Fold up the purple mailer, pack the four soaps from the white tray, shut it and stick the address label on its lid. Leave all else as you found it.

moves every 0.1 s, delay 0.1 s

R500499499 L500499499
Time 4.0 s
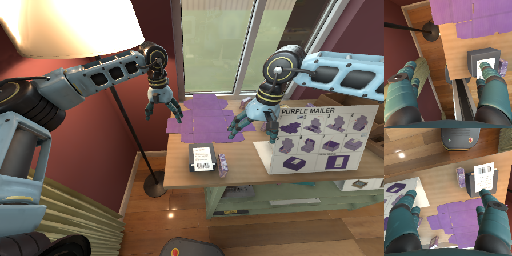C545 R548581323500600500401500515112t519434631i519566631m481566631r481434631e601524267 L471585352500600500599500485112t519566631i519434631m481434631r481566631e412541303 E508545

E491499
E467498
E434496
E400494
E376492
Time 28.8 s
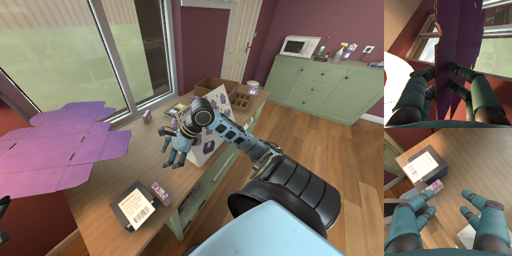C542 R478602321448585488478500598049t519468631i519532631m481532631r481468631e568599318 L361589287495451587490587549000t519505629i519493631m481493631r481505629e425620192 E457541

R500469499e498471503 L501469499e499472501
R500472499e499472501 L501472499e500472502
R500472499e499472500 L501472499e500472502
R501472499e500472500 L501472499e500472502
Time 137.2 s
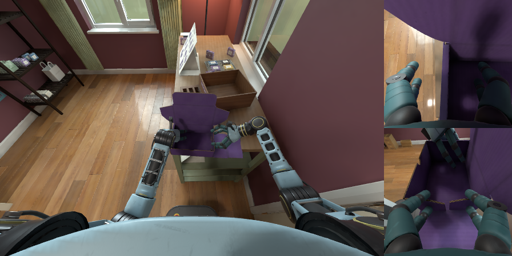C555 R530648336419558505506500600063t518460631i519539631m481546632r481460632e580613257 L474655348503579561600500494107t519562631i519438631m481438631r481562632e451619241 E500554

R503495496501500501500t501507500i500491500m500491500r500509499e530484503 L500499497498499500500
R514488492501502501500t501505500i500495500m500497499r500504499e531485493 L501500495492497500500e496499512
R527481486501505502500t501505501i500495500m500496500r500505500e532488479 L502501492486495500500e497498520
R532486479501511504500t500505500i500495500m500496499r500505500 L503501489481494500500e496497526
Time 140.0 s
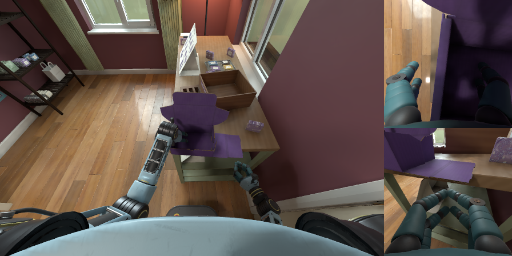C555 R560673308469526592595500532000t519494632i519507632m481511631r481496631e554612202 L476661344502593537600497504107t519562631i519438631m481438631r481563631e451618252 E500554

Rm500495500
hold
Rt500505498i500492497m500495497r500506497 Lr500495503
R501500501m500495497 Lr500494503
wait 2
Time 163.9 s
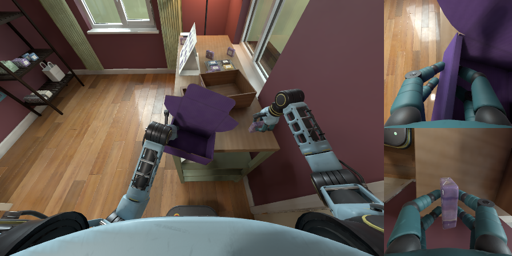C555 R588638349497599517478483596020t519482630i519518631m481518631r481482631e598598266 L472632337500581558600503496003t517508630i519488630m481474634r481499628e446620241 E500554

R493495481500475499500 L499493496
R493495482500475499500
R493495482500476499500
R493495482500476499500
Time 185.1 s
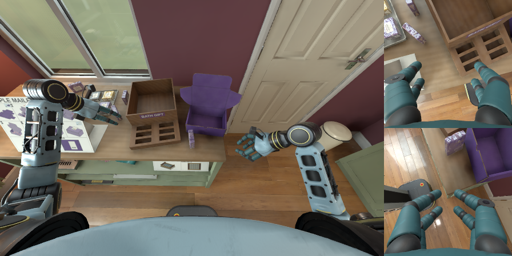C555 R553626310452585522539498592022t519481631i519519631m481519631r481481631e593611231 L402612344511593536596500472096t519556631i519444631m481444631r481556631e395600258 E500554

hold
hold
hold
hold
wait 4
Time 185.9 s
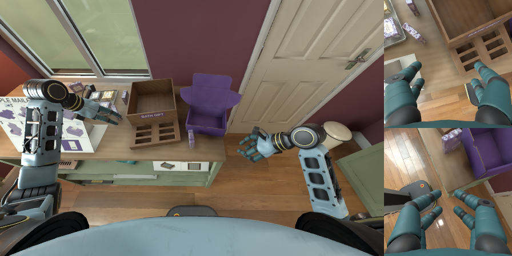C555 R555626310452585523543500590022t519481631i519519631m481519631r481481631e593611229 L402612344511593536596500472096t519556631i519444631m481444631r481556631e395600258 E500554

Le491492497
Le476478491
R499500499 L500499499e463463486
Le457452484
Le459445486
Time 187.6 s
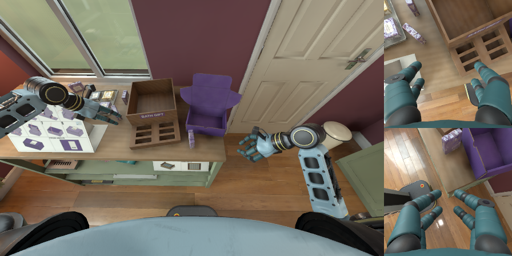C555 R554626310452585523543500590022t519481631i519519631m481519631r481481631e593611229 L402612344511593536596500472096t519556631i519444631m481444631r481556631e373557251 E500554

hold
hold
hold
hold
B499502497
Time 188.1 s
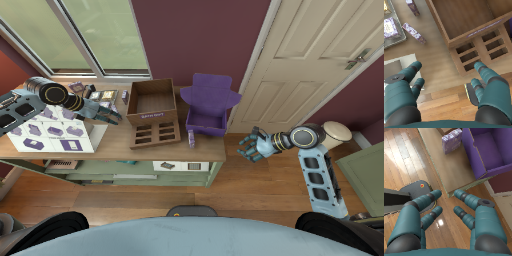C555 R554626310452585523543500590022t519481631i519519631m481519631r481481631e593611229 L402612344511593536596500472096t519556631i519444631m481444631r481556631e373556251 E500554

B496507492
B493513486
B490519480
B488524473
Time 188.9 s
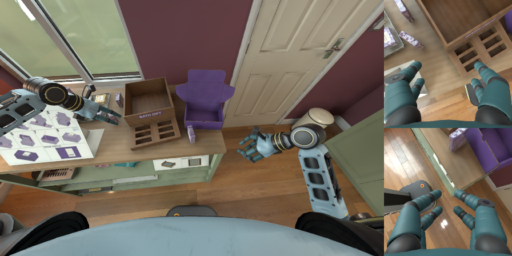C555 R554626310452585523543500590022t519481631i519519631m481519631r481481631e592611228 L402612344511593536596500472096t519556631i519444631m481444631r481556631e372556251 E500554

B477549446
B475553442
B473557438
B471559435
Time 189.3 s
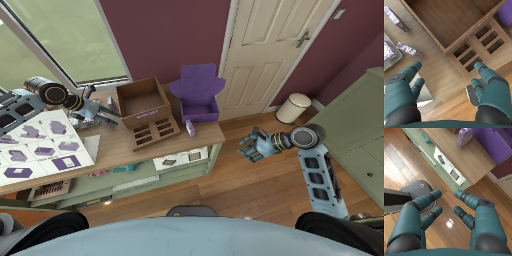C555 R554626310452585523543500590022t519481631i519519631m481519631r481481631e595611232 L402612344511593536596500472096t519556631i519444631m481444631r481556631e374556250 E500554

B471562432
B470565429
B469567427
B469568426
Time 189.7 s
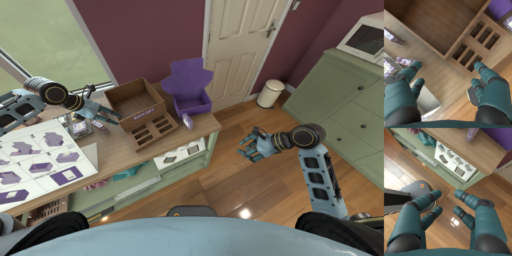C555 R554626310452585523543500590022t519481631i519519631m481519631r481481631e595611234 L402612344511593536596500472096t519556631i519444631m481444631r481556631e375556250 E500554

B469569425
B468569424
B468569425
B468568426
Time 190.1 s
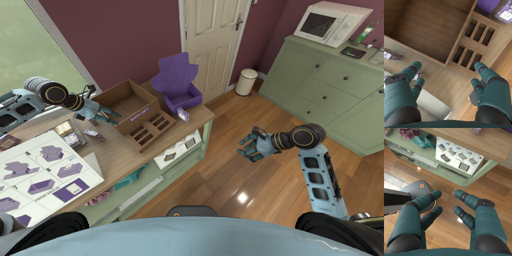C555 R554626310452585523543500590022t519481631i519519631m481519631r481481631e596611234 L402612345511593536596500472096t519556631i519444631m481444631r481556631e375556250 E500554

B469567427
B470565428
L500500500 B471563431
B472560434
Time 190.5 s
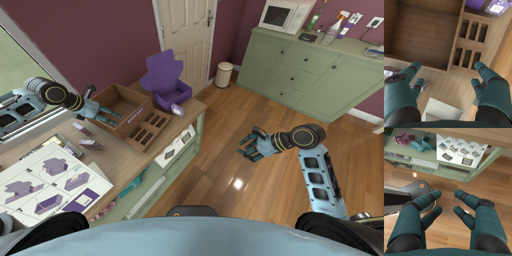C555 R554626310452585523543500590022t519481631i519519631m481519631r481481631e595611234 L402612345511593536596500472096t519556631i519444631m481444631r481556631e375556251 E500554

B473557438
B474554441
B476550445
B478545450
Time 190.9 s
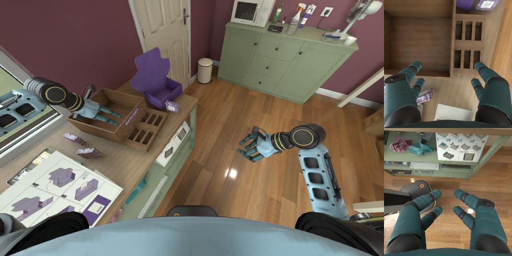C555 R554626310452585523543500590022t519481631i519519631m481519631r481481631e593611229 L402612345511593536596500472096t519556631i519444631m481444631r481556631e373556252 E500554

B480540455
B482536461
B485531466
B487525472
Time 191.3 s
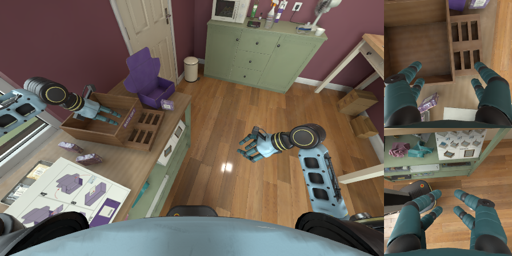C555 R555626310452585523543500590022t519481631i519519631m481519631r481481631e593611229 L402612345511593536596500472096t519556631i519444631m481444631r481556631e373556252 E500554

B490519478
B492514484
B496508491
hold
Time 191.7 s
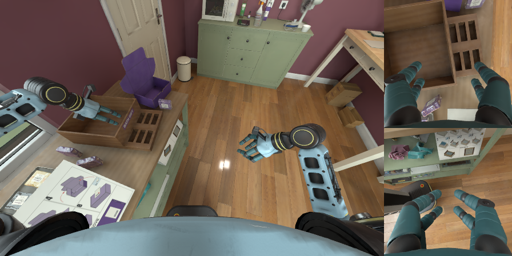C555 R555626310453585523543500590022t519481631i519519631m481519631r481481631e593611229 L402612345511593536596500472096t519556631i519444631m481444631r481556631e373556252 E500554

hold
L493499492t500503500i500497500m500497500r500503500
L482499483500499500500t500506500i500494500m500494500r500506500
L467499470500498500500
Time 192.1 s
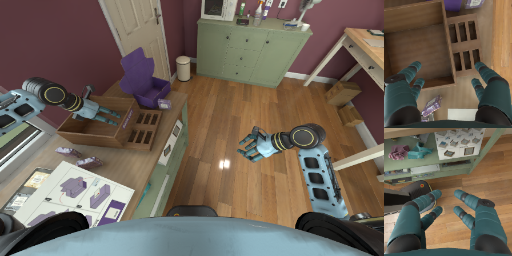C555 R554626310452585523543500590022t519481631i519519631m481519631r481481631e592611228 L401612343511593536596500472099t519558631i519442631m481443631r481557631e372556251 E500554

L457499461499497500500
L450499456499496500500
L448499454499496501500
L448500453499496501500
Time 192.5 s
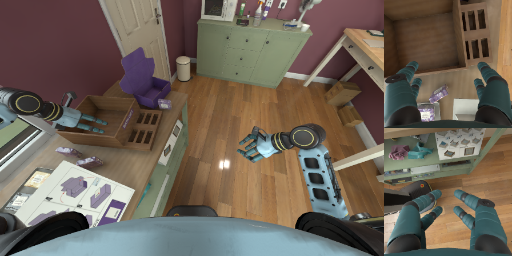C555 R554626310452585523543500590022t519481631i519519631m481519631r481481631e593611229 L387612332510593536597500475108t519562631i519438631m481438631r481562631e371550239 E500554

L449500451499496501500
L450501449
L451502447499497500500e510486461
L453503445499497500500
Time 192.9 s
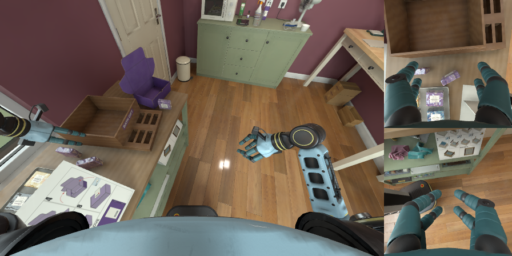C555 R554626310452585523543500590022t519481631i519519631m481519631r481481631e593611229 L370612316508593536598500479108t519562631i519438631m481438631r481562631e373543225 E500554

L455505444499497500500
L457506443499497501500
L458507442499497501500
L460508441
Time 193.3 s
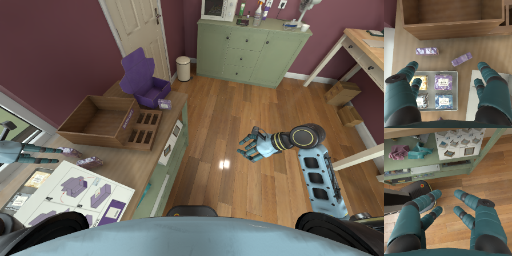C555 R554626310452585523543500590022t519481631i519519631m481519631r481481631e593611229 L355614299507593536598500482108t519562631i519438631m481438631r481562631e377539213 E500554

L462508440499498500500
L463509439498498500500
L463509439
L464509441499498500500
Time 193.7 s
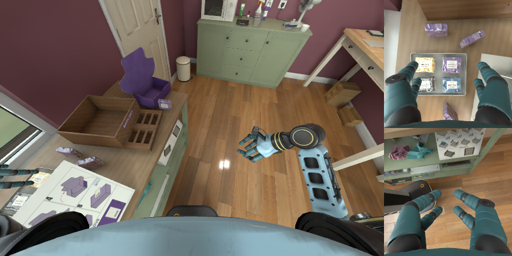C555 R554626310452585523543500590022t519481631i519519631m481519631r481481631e593611229 L342617280506594535599500484108t519562631i519438631m481438631r481562631e381538204 E500554

L467508445499498500500
L474507456
L481505467499499501500
L489503481
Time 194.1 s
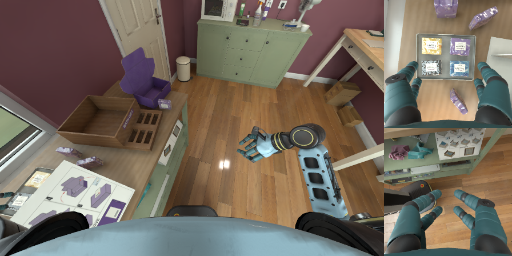C555 R554626310452585523543500590022t519481631i519519631m481519631r481481631e593611229 L332620263506594535599499486108t519562631i519438631m481438631r481562631e384541199 E500554

hold
hold
hold
hold
hold
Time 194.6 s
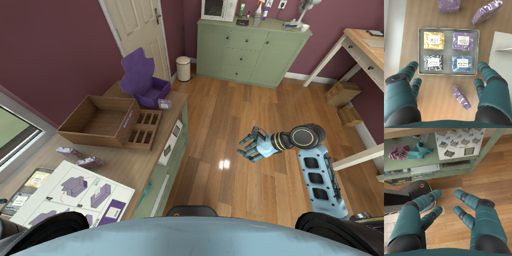C555 R554626310452585523543500590022t519481631i519519631m481519631r481481631e593611229 L329621260505594534599500486108t519562631i519438631m481438631r481562631e384542198 E500554

hold
L501499501
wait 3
L496508502498499501500t500496500i500505500m500506500r500495500
L491519504497499501500
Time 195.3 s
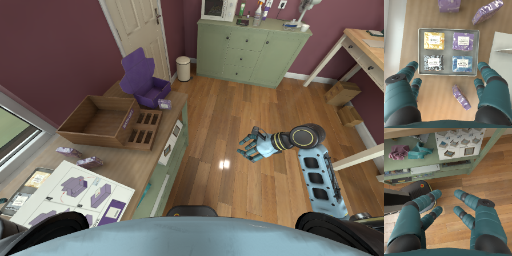C555 R554626310452585523543500590022t519481631i519519631m481519631r481481631e593611229 L329621260505594534599500486108t519562631i519438631m481438631r481562631e384542198 E500554

L486533507495498502500t500496500i500505500r500495500
L482542510493497503500t500496500i500505500m500505500r500495500
L479548511492497504500t500496500i500504500
L478550511492497504500t500498500i500501500m500501500r500499500
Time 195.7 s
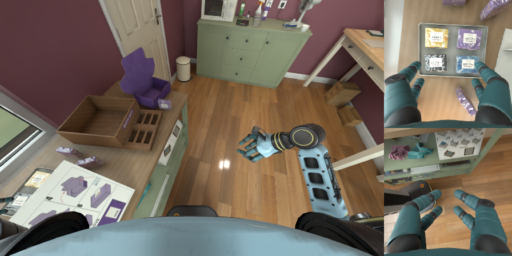C555 R554626310452585523543500590022t519481631i519519631m481519631r481481631e593611229 L325629262503595530599501488097t519557631i519444631m481444631r481556631e379545204 E500554

L478550510492497504500t500496500i500507501m500508501r500493501
L480549509492497504500t500499500i500501500m500501500r500499500
L485545507t500495501i500509501m500509501r500491501
L490539505496498503500t500500499i500498500m500497500r500502500
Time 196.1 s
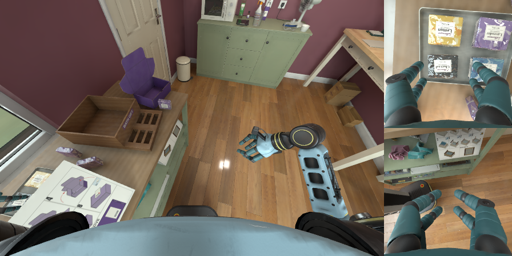C555 R554626310452585523543500590022t519481631i519519631m481519631r481481631e593611229 L318646265499598521600503491088t519553632i519448632m481449631r481551632e374552219 E500554

L495532502t500501499r500502499
L497524500i500496499r500504499
L499515499t500501500
hold
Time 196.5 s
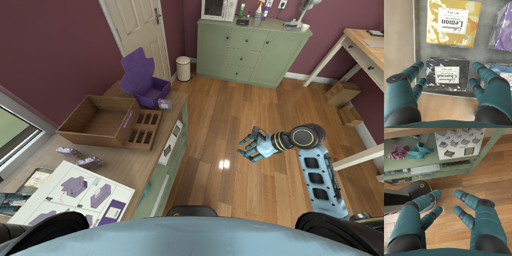C555 R555626310452585523543500590022t519481631i519519631m481519631r481481631e593611229 L316658266497598518600504493089t519553631i519447632m481447632r481552631e372557230 E500554

L500502499
Lt500494500i500506500m500505499r500494500
Lt500488500i500512500m500511499r500488500
Lt500488500i500512500m500511500r500488500
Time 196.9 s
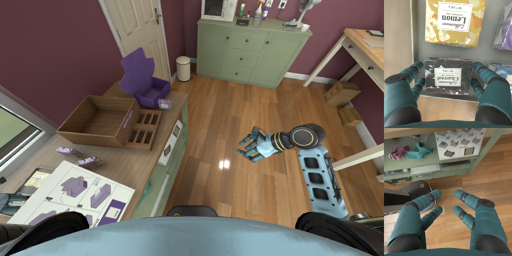C555 R555626310452585523543500590022t519481631i519519631m481519631r481481631e593611229 L315660266497598518600505493090t519553631i519447631m481447632r481553631e371557232 E500554

Lt500501500i500501500m500499500r500488500
Lt500494501i500509501m500509501r500493501
Lt500487500i500519500m500520500r500484500
L501498500t500482499i500528498m500529498r500476499
L501490500t500482499m500527498r500475499
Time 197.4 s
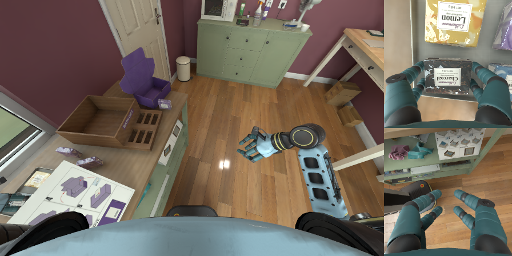C555 R554626310452585523543500590022t519481631i519519631m481519631r481481631e593611229 L315660266497598518600505493078t519547631i519453631m481452631r481547631e371558232 E500554

L502480499
L507471498
L513469496
L525475495500501501500
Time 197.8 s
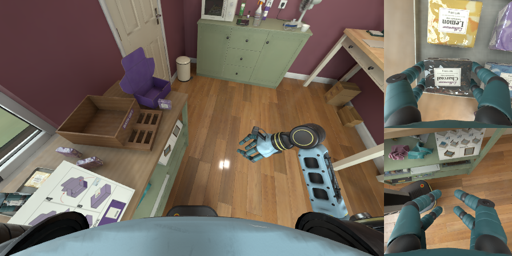C555 R555626310453585523543500590022t519481631i519519631m481519631r481481631e593611229 L316656266497598518600505493077t519546631i519453631m481453631r481546631e372555227 E500554

L536484494
L544492493500502500500
L548496493
L550498492500502499500
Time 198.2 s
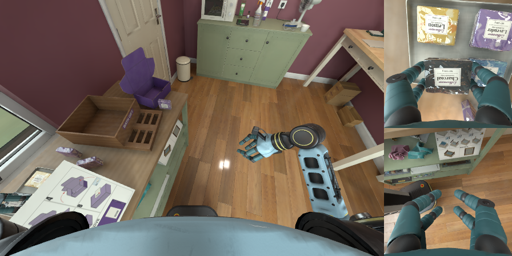C555 R555626310452585523543500590022t519481631i519519631m481519631r481481631e593611229 L325650265496598517599506492077t519546631i519453631m481453631r481546631e374549216 E500554

L549499492
L542499493
L533499494500501499500
L521499497
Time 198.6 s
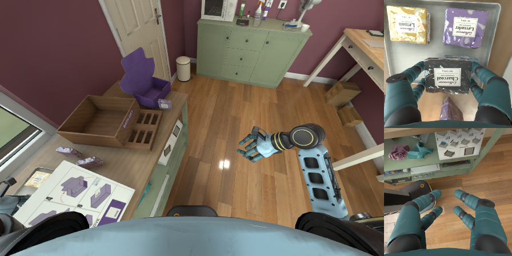C555 R554626310453585523543500590022t519481631i519519631m481519631r481481631e593611229 L340650262496598517599506490077t519546631i519453631m481453631r481546631e377542210 E500554

hold
hold
hold
L501499499
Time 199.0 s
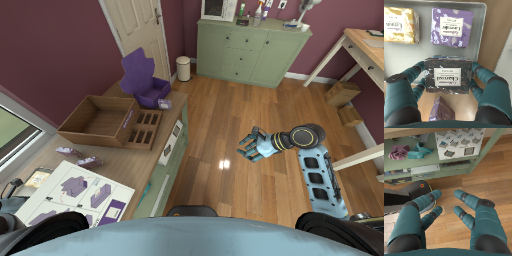C555 R554626310452585523543500590022t519481631i519519631m481519631r481481631e593611229 L345649262497598517599505489077t519546631i519453631m481453631r481546631e378540209 E500554

hold
hold
hold
L501499498
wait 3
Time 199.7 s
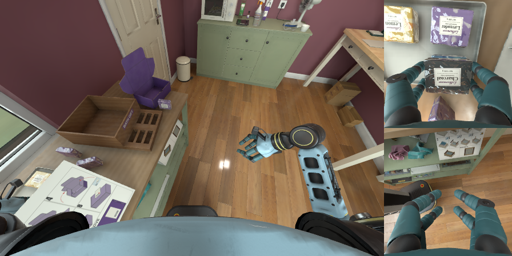C555 R554626310452585523543500590022t519481631i519519631m481519631r481481631e593611229 L345650261497598517599505489077t519546631i519453631m481453631r481546631e378540209 E500554

hold
L501503500t500481499i500529497m500529497r500473498
L500508500i500530497m500530497e498506502
L500511500t500480499e497508504
L500511500t500485500i500523499m500523499r500479499e497508504
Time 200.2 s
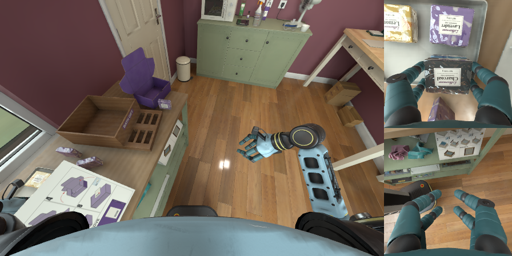C555 R554626310452585523543500590022t519481631i519519631m481519631r481481631e593611229 L345651261497598517599505489077t519546631i519453631m481453631r481546631e378541209 E500554

L501508499t500495500i500508500m500508500r500493500
Lt500501500i500499500m500499500r500501500
Lt500503500i500497500m500497500r500503500
Lt500505500i500495500m500495500r500505500
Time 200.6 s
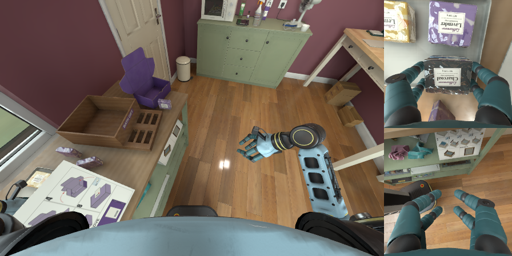C555 R554626310452585523543500590022t519481631i519519631m481519631r481481631e593611229 L345653261497598517599505489080t519548631i519451631m481451631r481548631e377542210 E500554

Lt500507500i500494500m500494500r500507500
Lt500505500i500496500r500505500
L501499500t500502500i500498500m500499500
hold
hold
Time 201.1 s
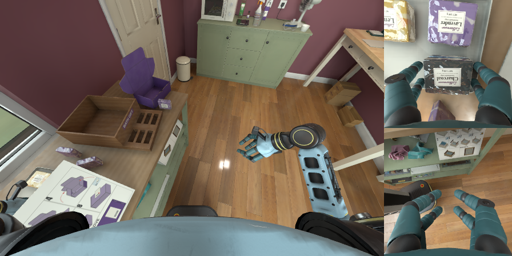C555 R554626310452585523543500590022t519481631i519519631m481519631r481481631e593611229 L345654261497598517599505489092t519554631i519446631m481446631r481554631e377543211 E500554

L501500500
L501506500500500499500
L500513499500500497500
L500517500500500496500
L500517500500500496500
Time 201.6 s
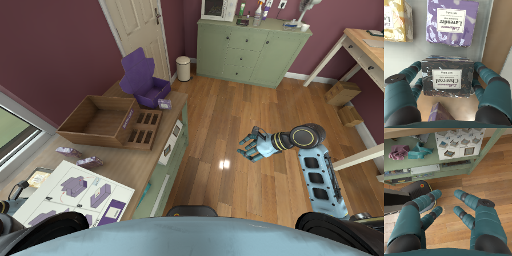C555 R554626310452585523543500590022t519481631i519519631m481519631r481481631e593611229 L345656261499598517599503489092t519554631i519446631m481446631r481554631e376544211 E500554

L501512500
hold
hold
L501500499t500494500i500506500m500506500r500494500
